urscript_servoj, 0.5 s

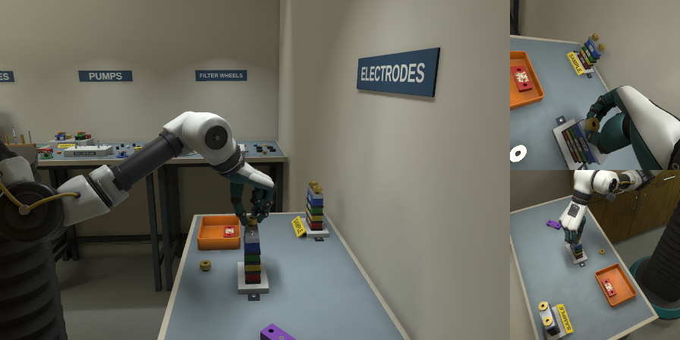R joints 23 28 96 32 -80 -3, 539 -371 136, 1 1 -100, 99 13 1, 17, tips 13 31 124, 24 61 125, 6 64 125, -10 43 56, -22 42 51. Torso joints 441. Base. Camera 196 -998 432, 48 84 -26, 87 -49 0
servoj([0.3940, 0.4918, 1.6811, 0.5646, -1.4049, -0.0595])
rq_move(210)
set_thumb([0.013, 0.031, 0.124])
set_index([0.024, 0.061, 0.125])
set_middle([0.006, 0.064, 0.125])
set_ring([-0.010, 0.043, 0.056])
set_little([-0.022, 0.042, 0.051])
set_torso([0.441])
set_base([0.000, 0.000, 0.0000])

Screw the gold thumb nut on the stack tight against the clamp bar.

servoj([0.3951, 0.4905, 1.6805, 0.5599, -1.4061, -0.0556])
rq_move(148)
set_thumb([0.015, 0.019, 0.124])
set_index([0.024, 0.075, 0.125])
set_middle([0.006, 0.075, 0.125])
set_ring([-0.010, 0.042, 0.060])
set_little([-0.022, 0.041, 0.055])
